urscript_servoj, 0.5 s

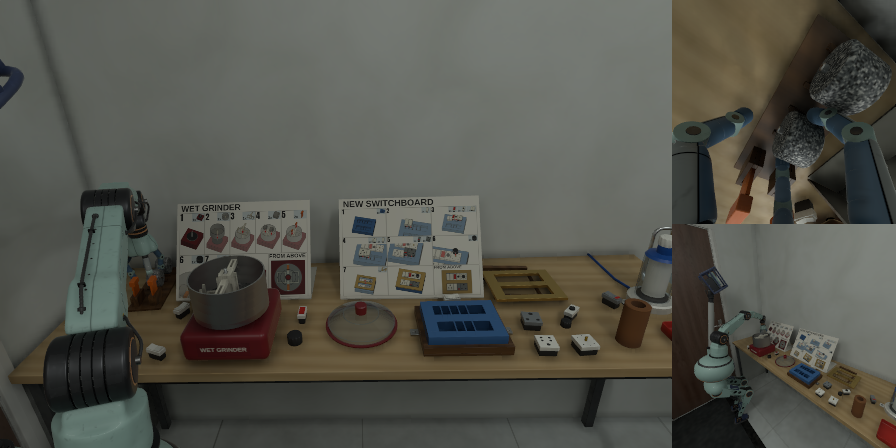R joints -31 51 52 -6 68 109, 546 344 45, -1 0 -100, 25 -97 0, 67, tips 0 -47 146, 36 18 149, -34 17 150. Torso joints 161. Base. Camera -480 -523 724, 89 21 -41, 20 -98 -5
servoj([-0.5469, 0.8985, 0.8990, -0.1045, 1.1861, 1.8966])
rq_move(134)
set_thumb([0.000, -0.047, 0.146])
set_index([0.036, 0.018, 0.149])
set_middle([-0.034, 0.017, 0.150])
set_torso([0.161])
set_base([0.000, 0.000, 0.0000])

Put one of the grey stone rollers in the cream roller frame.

servoj([-0.5569, 0.8191, 0.8341, -0.1019, 1.3299, 1.8918])
rq_move(161)
set_thumb([0.000, -0.048, 0.146])
set_index([0.026, 0.015, 0.148])
set_middle([-0.024, 0.015, 0.148])
